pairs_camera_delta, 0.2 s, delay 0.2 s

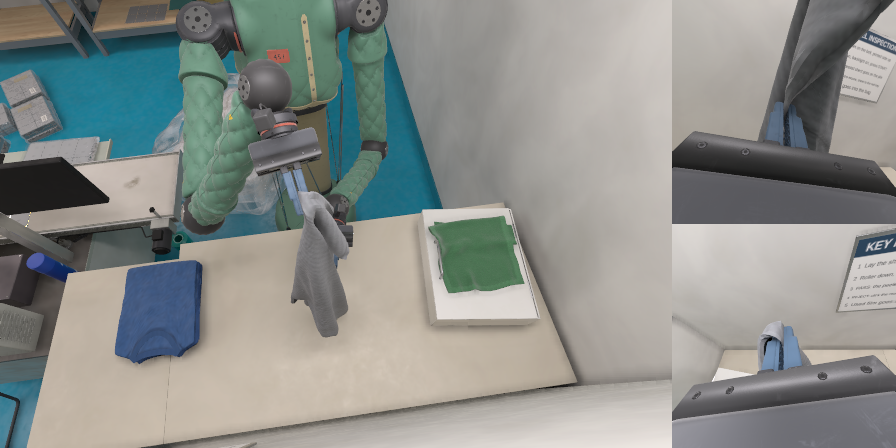R -56 -28 581, 29 96 2, -95 29 -12, 3. L -9 108 943, -3 76 -65, -100 -1 3, 4. Base. Camera 1313, -3 -46 -89

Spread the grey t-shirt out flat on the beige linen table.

R: position x=+0 y=+1 z=+0 rotation rx=-0.1 ry=+0.0 rz=+0.0 grip=-3 | L: position x=+0 y=+1 z=+0 rotation rx=+0.0 ry=-0.1 rz=-0.1 grip=-4 | base forward=+2 left=-9 turn_left=+1.0
